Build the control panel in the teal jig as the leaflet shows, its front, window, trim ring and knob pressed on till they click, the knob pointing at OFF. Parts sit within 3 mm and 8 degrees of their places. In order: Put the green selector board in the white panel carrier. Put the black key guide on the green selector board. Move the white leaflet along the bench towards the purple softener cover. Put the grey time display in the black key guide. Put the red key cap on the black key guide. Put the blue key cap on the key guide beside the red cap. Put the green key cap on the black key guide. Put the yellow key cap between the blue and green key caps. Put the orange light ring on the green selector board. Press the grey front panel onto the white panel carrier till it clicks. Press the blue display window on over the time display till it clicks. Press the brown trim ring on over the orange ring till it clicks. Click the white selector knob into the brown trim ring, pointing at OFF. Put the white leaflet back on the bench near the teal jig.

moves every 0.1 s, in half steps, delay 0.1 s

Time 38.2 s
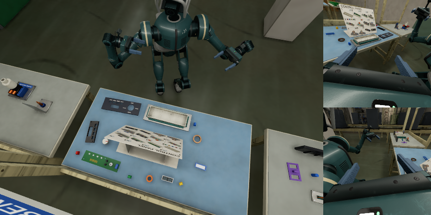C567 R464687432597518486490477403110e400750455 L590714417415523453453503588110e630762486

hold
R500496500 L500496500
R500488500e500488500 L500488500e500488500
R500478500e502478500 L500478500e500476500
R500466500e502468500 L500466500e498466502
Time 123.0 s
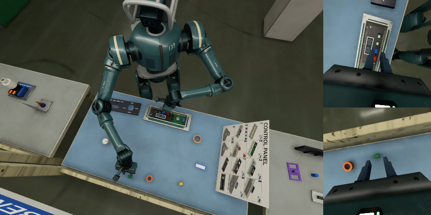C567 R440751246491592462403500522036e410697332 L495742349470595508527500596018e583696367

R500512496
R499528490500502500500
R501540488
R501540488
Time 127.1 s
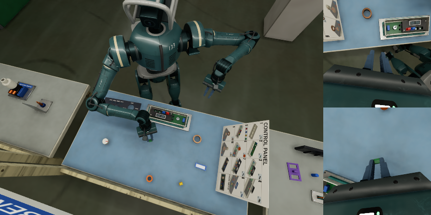C567 R473745296511592463404500472017e398702340 L563712356482594472415500553018e622671428

L568478524500462500500
L568476524500464500500
L570476526500464502500
L570474528500462500500
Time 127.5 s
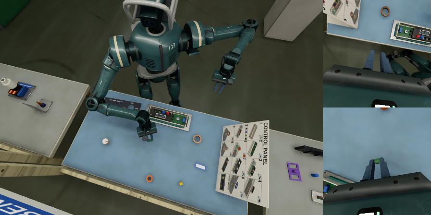C567 R473745295511592463404500472017e398702340 L578707361491594468404500528018e620665444

L570472532500462500500
L570470534500462500500e478488559
L570468538498462500500
L569468540500462500500
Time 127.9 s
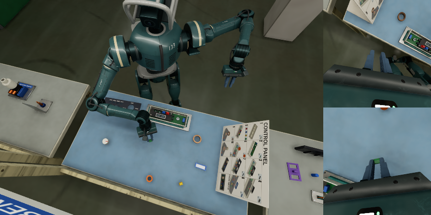C567 R473745295511592462404500472017e398702340 L591702367498594466400500504018e615661457

L556472535500470500500
L544476525500478500500
L525488514
L508496503500496500500
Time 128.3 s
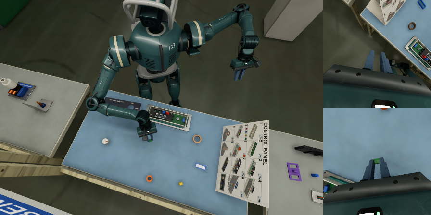C567 R473745295511592462404500472017e398702340 L605695375507594466402499478018e611659466

hold
hold
hold
hold
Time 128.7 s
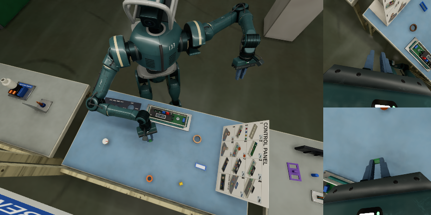C567 R473745295511592462404500472017e398702340 L606695375508594466403499476018e610659467

B500501498
B500503491
B500506482
B500510472
B500513464
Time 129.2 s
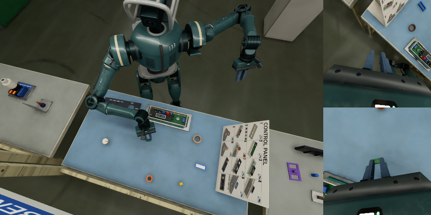C567 R470745296509592462403500476017e397702343 L606695371507594466402500480018e612659464

B501516455
B501519447
B501522439
B501524433
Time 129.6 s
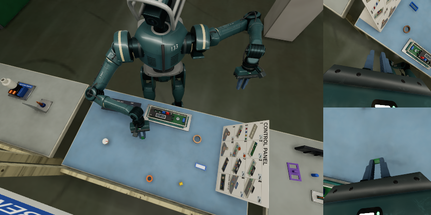C567 R459745301504592461401500490017e393702356 L604695356502594466400500494018e623659449

B502525428
B502527424
L500500500 B502528420
B502529418
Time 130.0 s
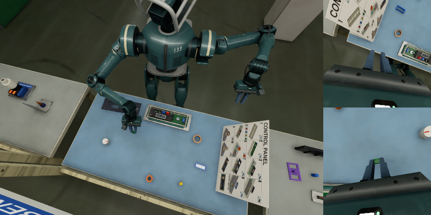C567 R446745310497592461400500508017e391702378 L598695337495594466401500512018e635659421

B502530417
B502530417
B502529417
B502528420
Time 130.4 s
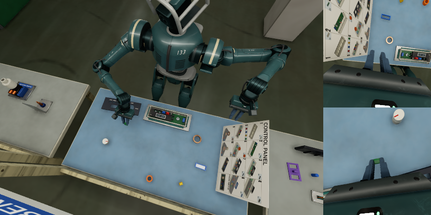C567 R431745324487592463405500532017e395702404 L586695314487594468407499536018e642659387

B502527424
B502525428
B502523433
B501521440
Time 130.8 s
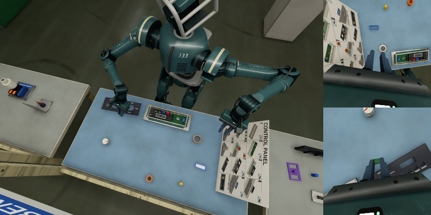C567 R421745341479592467415500553017e404702427 L570695295480594472417499556018e640659354

B500519448
B500516455
B501513464
B501510473
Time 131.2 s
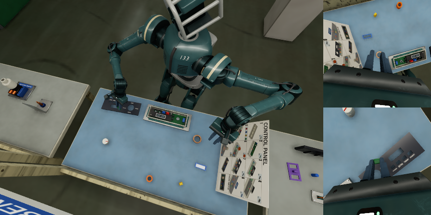C567 R416745355474592471426500567017e413702441 L554695284476594476428499570018e635659331

B500506482
B500503491
hold
hold
